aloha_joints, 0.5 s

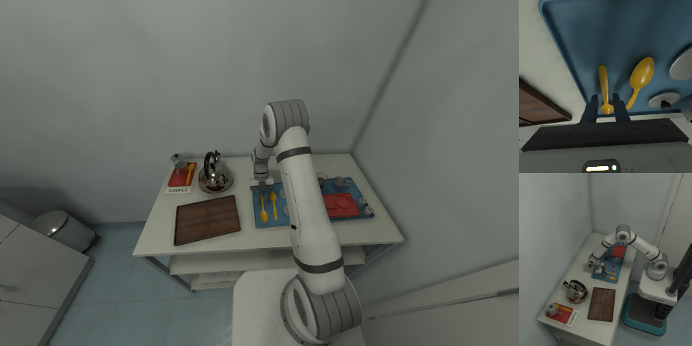R joints -11 46 102 5 62 5, 481 104 870, -50 -2 -87, 5 -100 0, 26. Torso joints 539. Base. Camera 4 145 1571, 69 -4 -72, -6 -100 0
[-0.201, 0.810, 1.775, 0.090, 1.075, 0.088, 0.24, 0.539, 0.000, 0.000, 0.000]

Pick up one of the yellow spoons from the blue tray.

[-0.200, 0.825, 1.778, 0.093, 1.055, 0.089, 0.24, 0.539, 0.000, 0.000, 0.000]
